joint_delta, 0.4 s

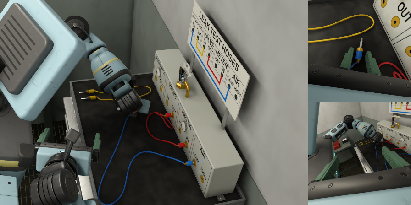R joints 84 36 9 144 -69 89 31, 269 -153 344, 28 91 -29, 95 -31 -5, 110. L joints 125 27 -118 99 -114 97 134, 561 255 16, 34 62 -71, 88 -48 0, 31. Torso joints 449. Camera 203 -826 1072, 27 69 -67, 95 -29 9

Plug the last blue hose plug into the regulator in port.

L500502499503497498498470
